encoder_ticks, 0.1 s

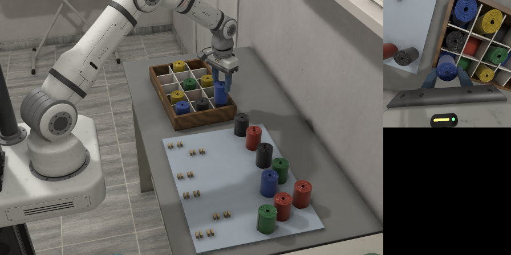R joints -28 48 81 0 51 1, 617 298 907, 0 0 -100, -45 89 0, 49. Torso joints 521. Base. Camera 178 -1071 1804, 19 78 -60, 97 -24 -1
1729,2589,2974,2051,2629,2060,49,521,0,0,2048

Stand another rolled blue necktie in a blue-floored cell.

1729,2612,2978,2051,2603,2060,46,521,0,0,2048
